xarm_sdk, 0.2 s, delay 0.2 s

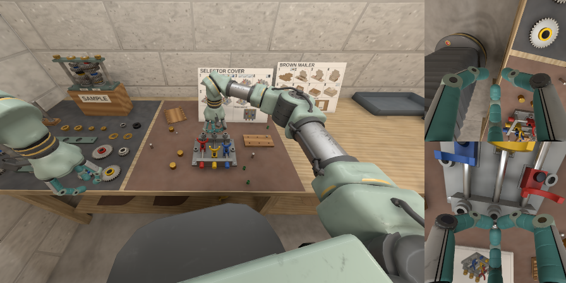R 610 -136 904, 0 0 -100, 54 84 0, 8, tips 0 -12 132, 10 6 132, -10 6 132. L 380 300 991, 0 -1 -100, 87 50 0, 23, tips 0 20 147, 17 -10 146, -17 -10 146. Base. Head -12 46. Camera 105 -16 1376, 67 -15 -72, -21 -98 0
right.set_servo_cartesian([610.4, -136.1, 903.7, -179.9, 0.1, 147.3])
right.set_gripper_position(46)
right.move_thumb(0.0, -11.9, 131.9)
right.move_index(10.2, 5.6, 131.7)
right.move_middle(-10.3, 6.1, 131.8)
left.set_servo_cartesian([380.2, 300.2, 990.9, -179.9, 0.3, 120.1])
left.set_gripper_position(140)
left.move_thumb(0.0, 19.7, 146.6)
left.move_index(16.8, -10.0, 146.5)
left.move_middle(-17.4, -9.8, 146.4)
base.move(0.0, 0.0, 0.0)
head.move(-12.3, 46.2)

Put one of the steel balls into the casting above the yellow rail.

right.set_servo_cartesian([610.7, -136.0, 891.2, -179.9, 0.1, 147.3])
right.set_gripper_position(0)
right.move_thumb(0.0, -9.4, 130.8)
right.move_index(6.4, 3.7, 129.1)
right.move_middle(-6.5, 4.1, 129.2)
left.set_servo_cartesian([380.3, 300.1, 990.8, -179.9, 0.2, 120.1])
left.move_thumb(0.0, 19.9, 146.7)
left.move_index(17.0, -10.2, 146.6)
left.move_middle(-17.6, -9.6, 146.5)
base.move(0.0, 0.2, 0.0)
